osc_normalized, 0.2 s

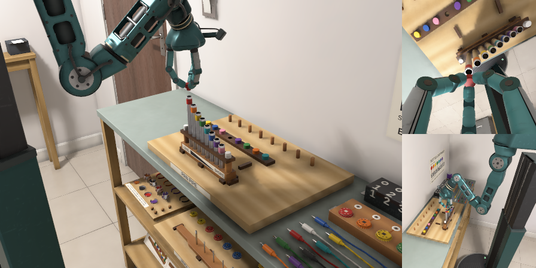R 370 -116 242, 0 -1 -100, -97 -23 0, 11, tips 0 -13 151, 13 8 151, -12 7 151. Base. Camera -360 -800 573, 67 60 -44, 65 -76 -5

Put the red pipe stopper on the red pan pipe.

[0.003, 0.005, -0.063, 0.000, 0.000, 0.000, 0.52, 0.000, 0.000, 0.000, 0.000, 0.000, 0.000, 0.000, 0.000, 0.000, 0.000, 0.000, 0.000]
